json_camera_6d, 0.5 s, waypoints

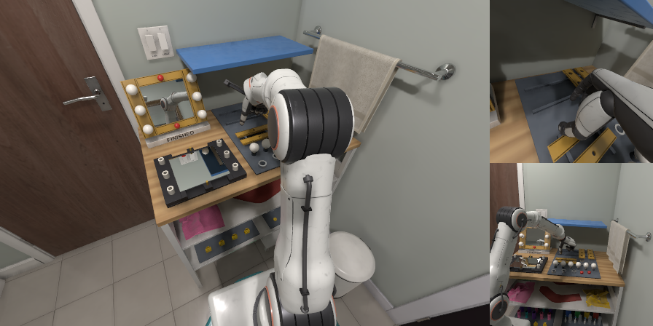R 9 -222 938, -29 49 83, 42 -71 56, 42, tips 22 21 177, 22 108 178, 9 62 105, -14 57 93, -30 56 84. Base. Head -20 45. Camera 584, 0 -71 -71
{"arm": {"position": [0.009, -0.222, 0.938], "rotation": [-0.862, -0.508, -0.001, 0.419, -0.712, 0.564], "gripper": 0.042, "thumb": [0.022, 0.021, 0.177], "index": [0.022, 0.108, 0.178], "middle": [0.009, 0.062, 0.105], "ring": [-0.014, 0.057, 0.093], "little": [-0.030, 0.056, 0.084]}, "base": [0.000, 0.000, 0.000], "head": [-0.342, 0.784]}

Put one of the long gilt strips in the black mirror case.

{"arm": {"position": [0.104, -0.307, 1.053], "rotation": [-0.490, -0.856, 0.163, 0.848, -0.426, 0.314], "gripper": 0.042, "thumb": [0.022, 0.022, 0.177], "index": [0.022, 0.110, 0.178], "middle": [0.009, 0.062, 0.106], "ring": [-0.013, 0.057, 0.094], "little": [-0.030, 0.056, 0.085]}, "base": [0.000, 0.000, 0.000], "head": [-0.341, 0.784]}
